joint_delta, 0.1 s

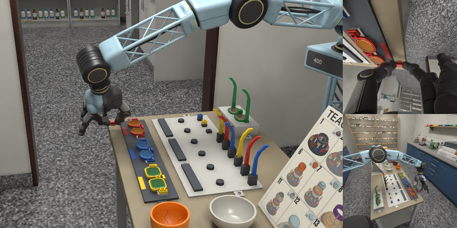R joints 4 76 -18 42 -9 79 17, 876 -272 36, -34 -40 -85, 88 -45 -14, 12, tips 0 -20 176, 30 102 173, 0 15 178, -30 97 175. Torso joints 584. Base. Camera 1350 908 630, -47 -78 -41, -86 50 3

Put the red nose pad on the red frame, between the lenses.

R520426525617561398442488t500505499i500496502m500491497r500499500 B500500500
